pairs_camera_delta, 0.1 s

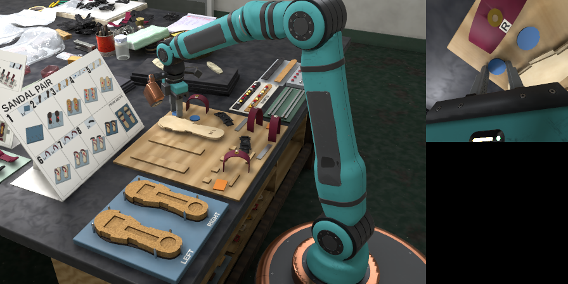R -128 -111 1580, 1 83 56, 52 47 -72, 34. Camera 805, -1 -83 -55

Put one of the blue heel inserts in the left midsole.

position x=-1 y=-3 z=-2 rotation rx=+0.0 ry=+0.0 rz=+0.1 grip=-5
